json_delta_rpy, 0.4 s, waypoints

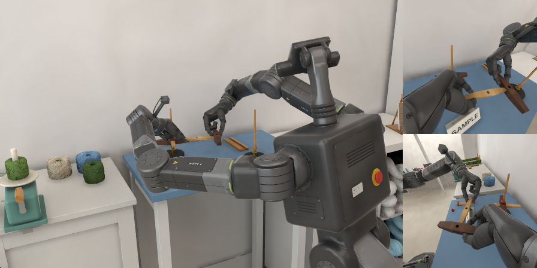R 596 -85 124, -56 43 -71, 61 79 0, 8, tips 15 30 124, 16 62 126, 6 44 70, -10 40 62, -20 37 57. L 647 35 122, -39 -60 -70, -82 58 -4, 3, tips 15 -33 124, 16 -57 125, 7 -45 63, -10 -43 56, -21 -40 55. Base. Camera -492 957 638, 71 -63 -32, -67 -74 -4

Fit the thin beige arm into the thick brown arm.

{"right": {"position": {"x": 0.0, "y": 0.0, "z": 0.1}, "grip": 0.00, "thumb": {"thumb_x": 1.2, "thumb_y": 13.5, "thumb_z": -3.8}, "index": {"index_x": 1.3, "index_y": -12.3, "index_z": -3.7}, "middle": {"middle_x": -0.1, "middle_y": -0.1, "middle_z": 0.4}, "ring": {"ring_x": -0.2, "ring_y": 0.2, "ring_z": 0.3}, "little": {"little_x": 0.7, "little_y": -0.1, "little_z": 0.3}}, "left": {"position": {"x": -13.1, "y": -17.1, "z": -0.3}, "grip": 0.00, "thumb": {"thumb_x": 1.3, "thumb_y": -10.9, "thumb_z": -3.0}, "index": {"index_x": 1.7, "index_y": 11.0, "index_z": -4.0}, "middle": {"middle_x": 0.0, "middle_y": 0.0, "middle_z": -0.2}, "ring": {"ring_x": -0.1, "ring_y": -0.1, "ring_z": -0.5}, "little": {"little_x": 0.6, "little_y": 0.0, "little_z": 0.3}}}
